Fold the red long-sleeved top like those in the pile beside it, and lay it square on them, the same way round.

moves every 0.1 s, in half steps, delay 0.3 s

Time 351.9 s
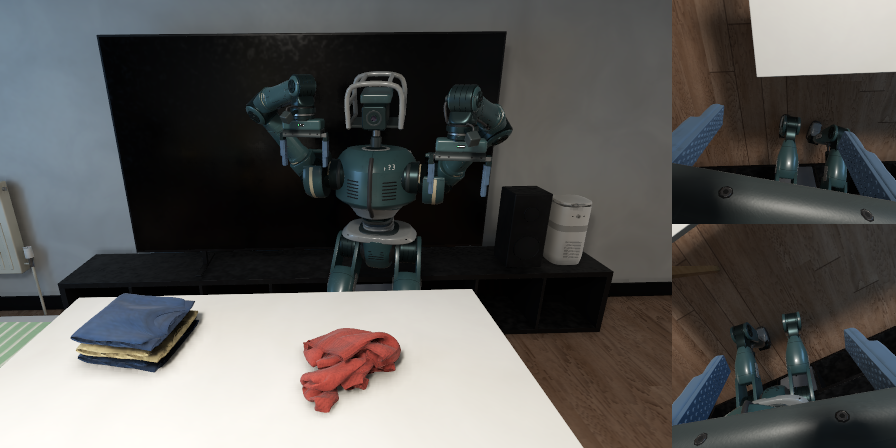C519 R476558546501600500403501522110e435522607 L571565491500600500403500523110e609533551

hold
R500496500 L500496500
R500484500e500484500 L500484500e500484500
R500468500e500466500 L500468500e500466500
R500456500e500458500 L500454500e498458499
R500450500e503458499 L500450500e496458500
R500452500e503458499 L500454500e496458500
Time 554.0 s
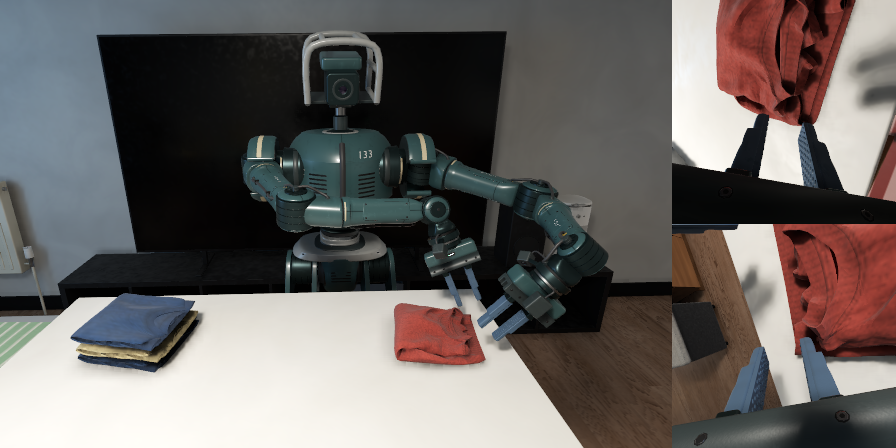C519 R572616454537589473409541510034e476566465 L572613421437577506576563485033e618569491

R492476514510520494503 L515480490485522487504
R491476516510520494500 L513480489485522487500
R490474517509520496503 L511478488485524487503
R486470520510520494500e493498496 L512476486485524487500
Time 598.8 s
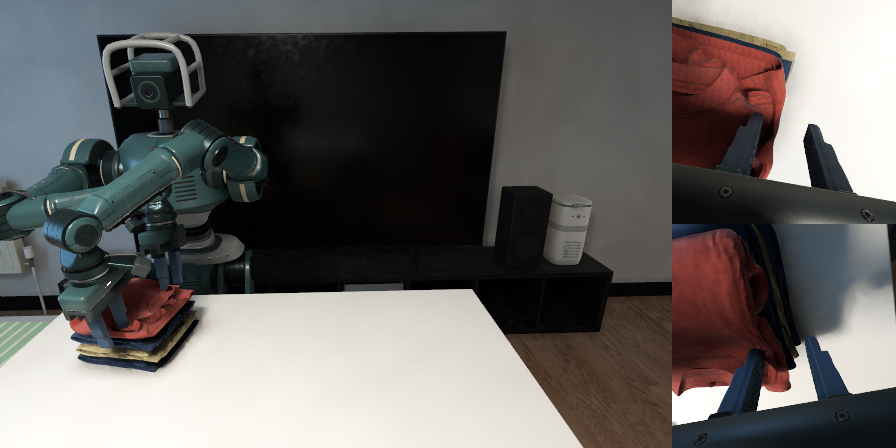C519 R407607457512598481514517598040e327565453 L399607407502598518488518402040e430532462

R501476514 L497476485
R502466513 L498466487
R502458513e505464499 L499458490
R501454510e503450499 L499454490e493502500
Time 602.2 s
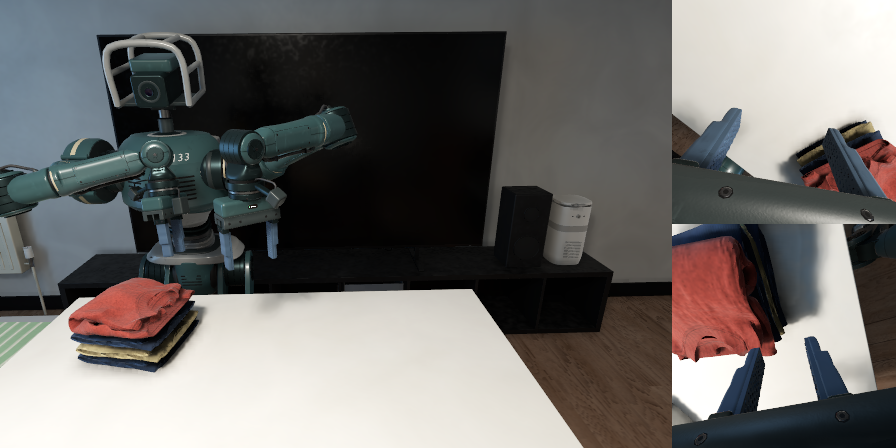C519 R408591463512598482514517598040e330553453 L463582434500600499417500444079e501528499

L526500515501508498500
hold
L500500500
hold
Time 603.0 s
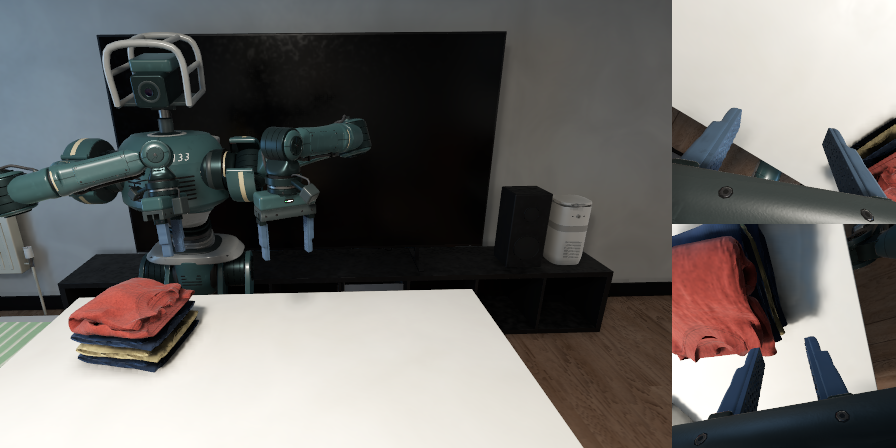C519 R408591463511598482514517598044e330553453 L474582441500600500411500455079e508534508

R465438517511498504508e470444508
R457450510509488505500e461458508
R451466502506478506504e455474506
R444476498506474506500e447476509
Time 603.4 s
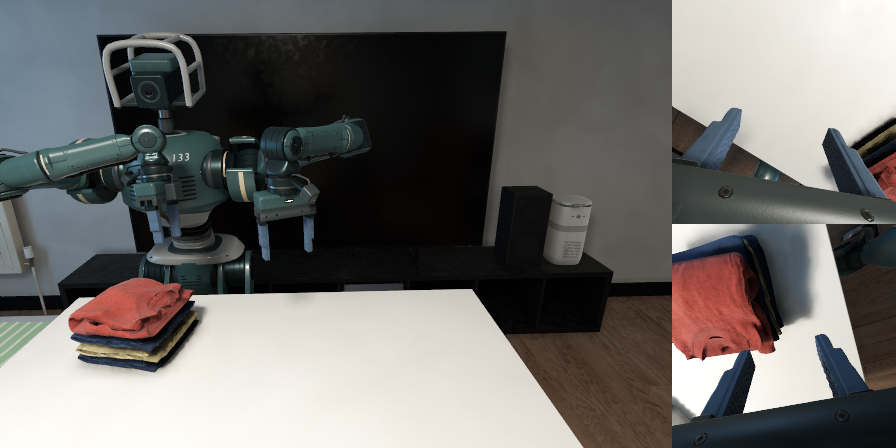C519 R403580466510599488513510599063e326542455 L474582441500600500411500455079e508534508

R439480498505472507503e440474512
R433482496503472506500e440486512
R427484495503472506504e434490515
R421488494505472507500e427484523
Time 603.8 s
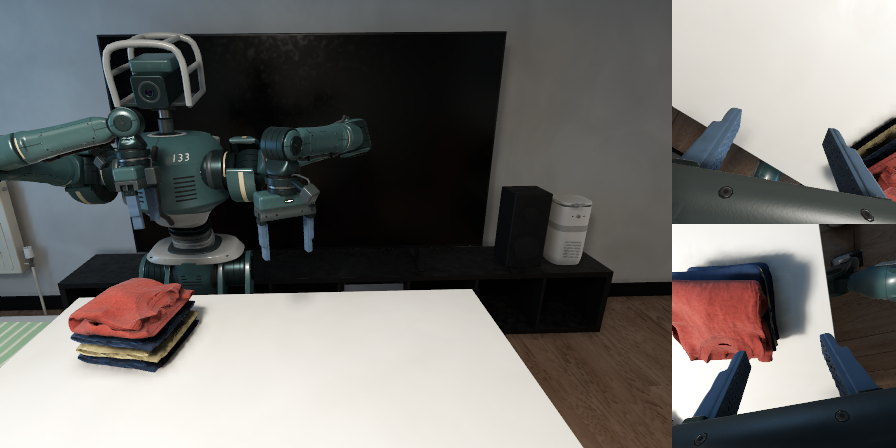C519 R390573466507600494494507600070e314536457 L474582441500600500411500455079e508534508

R416490494505472507504e421486529
R410490492503472506500e417488536
R407494489503472506500e415496539
R421498489504478505500e433506533
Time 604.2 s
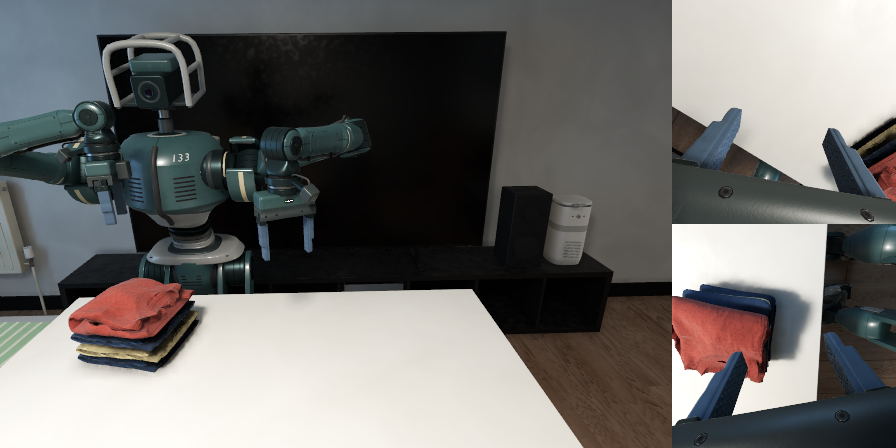C519 R373570465504600498472503596078e298533462 L474582441500600500411500455079e508534508

R442498492502484504500e452502528
R470500497e477498517
R491500500499498502500
hold
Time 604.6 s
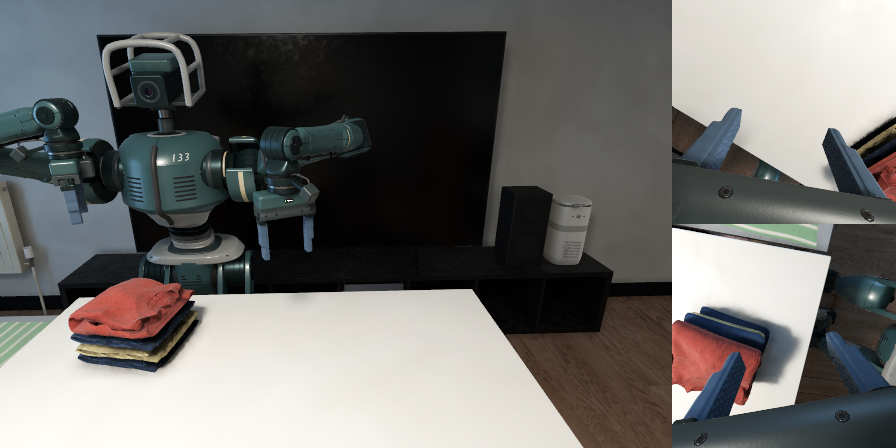C519 R356569463501600500456500590078e283533470 L474582441500600500411500455079e508534508

hold
hold
hold
hold
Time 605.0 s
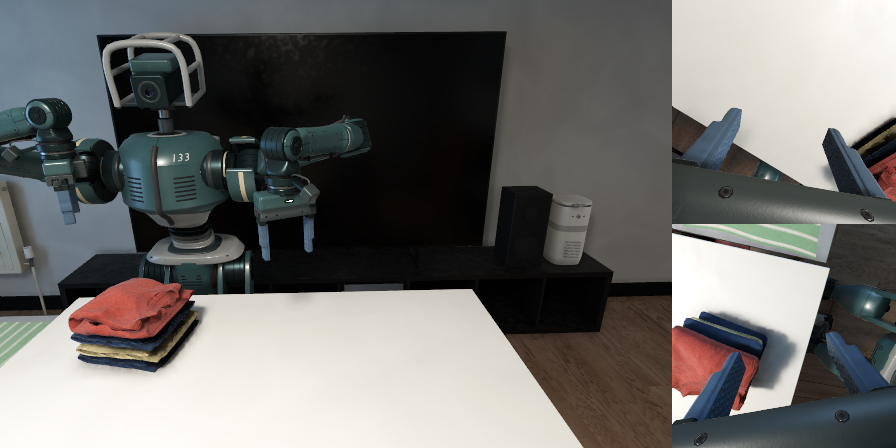C519 R355569463500600500455500589078e282533471 L474582441500600500411500455079e508534508

hold
hold
hold
hold
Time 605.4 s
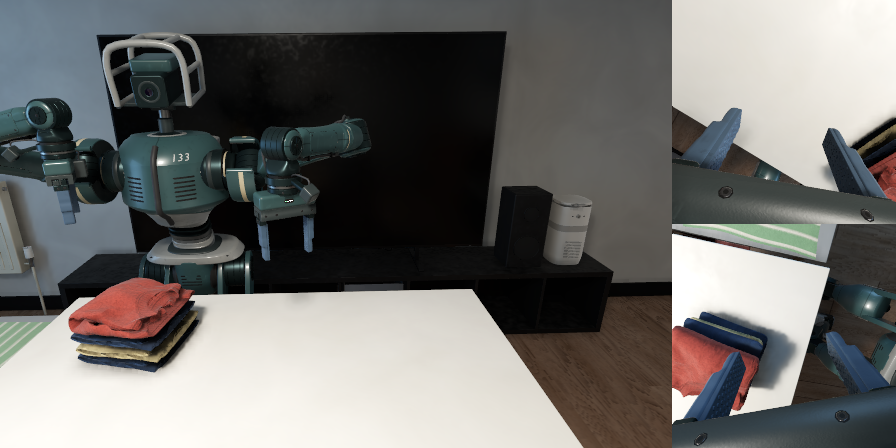C519 R355569463500600500455500589078e282533471 L474582441500600500411500455079e508534508

hold
hold
hold
hold
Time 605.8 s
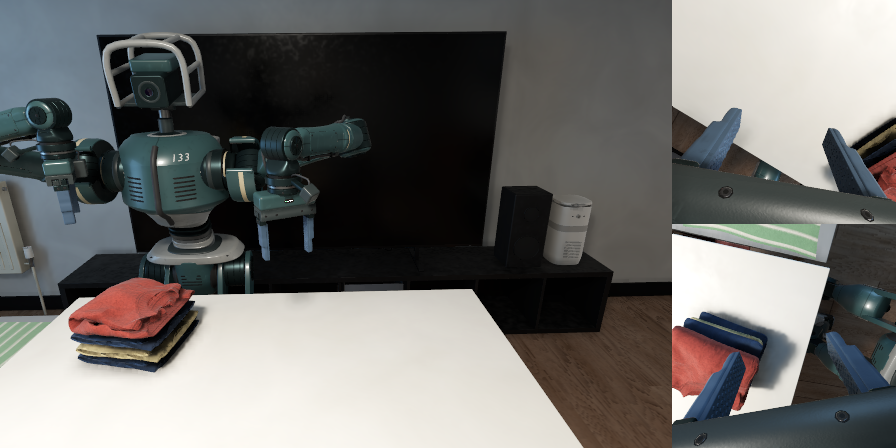C519 R355569463500600500455500589078e282533471 L474582441500600500411500455079e508534508

done
